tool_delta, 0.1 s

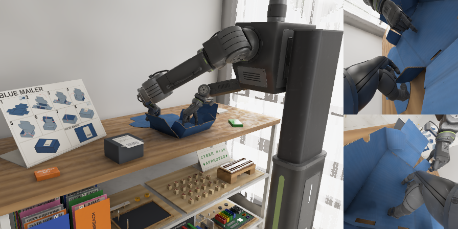R 107 474 1457, 0 100 0, -87 1 -49, 47, tips 13 -1 104, 12 82 104, 5 37 63, -8 34 56, -18 33 50. L -96 438 1422, -29 93 23, -63 0 -78, 16, tips 14 -19 90, 14 -59 91, 5 -37 62, -8 -34 55, -18 -33 50. Base. Camera 487, 1 27 96, 100 -2 0

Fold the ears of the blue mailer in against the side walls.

R501498515499501500485t499509500i500493501m500500500r500500500l500500500 L499499501500500500497t500499501i500502501m500500501r500500499l501500501 B500500500
